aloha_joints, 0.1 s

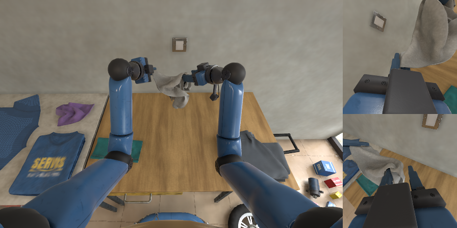R joints -2 31 112 31 -91 -22, 667 -84 1223, 66 54 -53, 63 -77 0, 45. L joints -7 34 111 16 -89 -77, 692 83 1230, 75 -36 -56, -64 -16 -76, 6. Torso joints 737. Base. Head 0 52. Camera 106 0 1656, 62 0 -78, 0 -100 0
[-0.114, 0.585, 1.929, 0.280, -1.560, -1.335, 0.07, -0.027, 0.546, 1.949, 0.547, -1.589, -0.380, 0.48, 0.737, 0.000, 0.000, 0.000, -0.001, 0.902]

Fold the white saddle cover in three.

[-0.114, 0.584, 1.935, 0.281, -1.561, -1.349, 0.03, -0.013, 0.543, 1.986, 0.559, -1.622, -0.369, 0.48, 0.737, 0.000, 0.000, 0.000, -0.003, 0.903]
